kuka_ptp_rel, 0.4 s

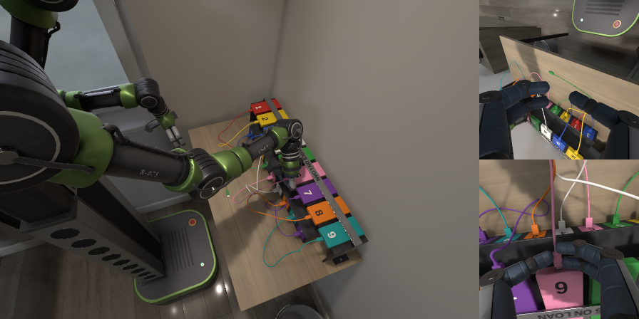R joints -21 26 58 -35 -99 -68, 575 -88 128, 0 4 -100, 3 100 4, 6, tips 0 -16 128, 12 4 130, -12 10 130. L joints -4 -46 135 -8 -79 -77, 231 155 199, 24 -53 -81, 0 84 -55, 25, tips 0 22 129, 12 -21 130, -12 -21 131. Torso joints 807. Base. Camera 254 -455 910, 20 54 -82, 94 -33 1

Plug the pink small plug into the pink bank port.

R: PTP_REL {A1 -0.89, A2 -4.10, A3 6.32, A4 -2.11, A5 3.13, A6 3.37}
R: GRIP(0.0)
L: PTP_REL {A1 -0.06, A2 0.02, A3 0.00, A4 -0.01, A5 -0.04, A6 0.05}
